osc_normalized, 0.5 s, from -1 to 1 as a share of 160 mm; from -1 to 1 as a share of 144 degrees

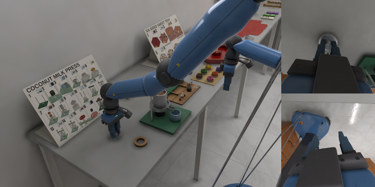R 330 -200 127, 0 0 -100, 40 -91 0, 61. L 551 364 24, 0 0 -100, 15 -99 0, 21. Base. Camera -210 829 788, 65 -54 -54, -67 -74 -6

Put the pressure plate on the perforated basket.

[0.000, 0.000, 0.000, 0.000, 0.000, 0.000, -0.29, 0.006, -0.181, 0.315, 0.001, -0.003, -0.004, 0.79, 0.000, 0.000, 0.000]
